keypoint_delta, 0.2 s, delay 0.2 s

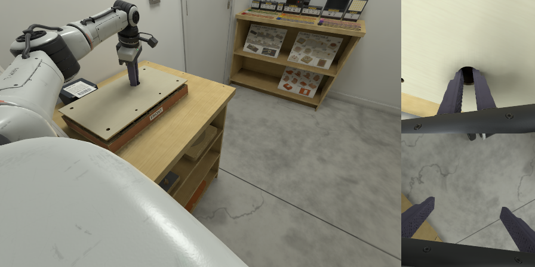R 451 304 -125, 0 100 0, -28 0 96, 128. L -277 387 665, -18 98 8, -4 8 -100, 19. Base. Head 41 46. Camera 466, 0 72 69, 100 0 0

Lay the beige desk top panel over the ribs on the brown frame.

R500500500 L495500501501501484502500510 B500500500
